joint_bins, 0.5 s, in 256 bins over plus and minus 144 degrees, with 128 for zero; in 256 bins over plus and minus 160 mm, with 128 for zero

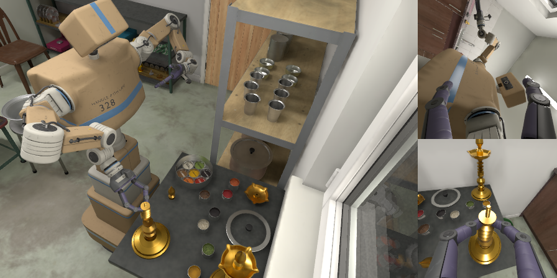R joints 118 36 -131 137 -76 -53 -67, 456 -318 267, 79 -14 -59, -17 -99 1, 13, tips 0 -16 145, 0 14 146. L joints 53 102 -93 131 18 71 -84, 181 237 407, -7 -97 21, 51 15 85, 126, tips 0 75 146, 0 -74 147. Torso joints 569. Base. Camera 837 -690 1119, -28 65 -70, 89 45 7

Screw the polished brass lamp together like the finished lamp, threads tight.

124 123 121 128 126 116 135 1 128 128 128 128 128 128 128 128 128 128 128 128 128 255 128 128 128 128 128 128 128 128 128 128
